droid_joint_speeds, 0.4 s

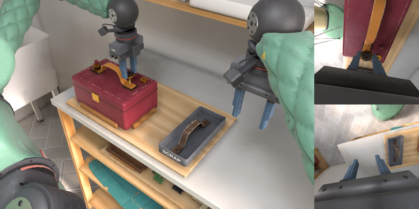R joints 123 73 -86 125 -60 113 -131, 503 -381 312, 0 0 -100, -16 99 0, 50. L joints 117 43 -93 130 115 -89 5, 522 86 195, 0 0 -100, 99 16 0, 34. Torso joints 475. Camera 61 -595 708, 51 59 -63, 75 -66 -1

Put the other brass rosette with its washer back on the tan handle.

[0.00, 0.00, 0.00, 0.01, 0.00, -0.01, 0.00, 0.54, -0.01, 0.00, -0.04, 0.02, -0.04, 0.04, 0.01, 0.78, 0.005]
